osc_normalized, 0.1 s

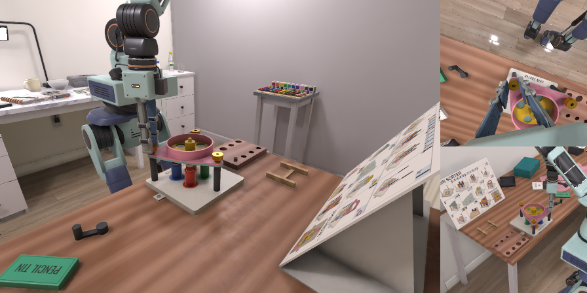R 387 -175 907, 0 -1 -100, -57 82 0, 27. Base. Camera 895 -495 1153, -59 70 -40, 76 65 2

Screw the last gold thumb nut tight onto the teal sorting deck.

[-0.005, 0.006, 0.000, 0.000, 0.000, 0.317, 0.75, 0.000, 0.000, 0.000]
